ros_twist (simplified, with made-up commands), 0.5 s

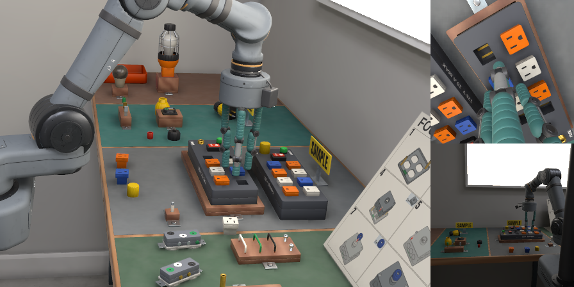R 575 108 891, -1 0 -100, -97 -26 1, 40. Base. Camera 229 -1182 1425, 21 91 -34, 98 -20 7

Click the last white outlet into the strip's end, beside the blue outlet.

twist: {linear: {x: -0.035, y: -0.128, z: 0.035}, angular: {x: 0.00, y: -0.01, z: 0.32}}
gripper: {position: 0.050}
cmd_vel: {linear: {x: 0.000, y: 0.000}, angular: {z: 0.000}}
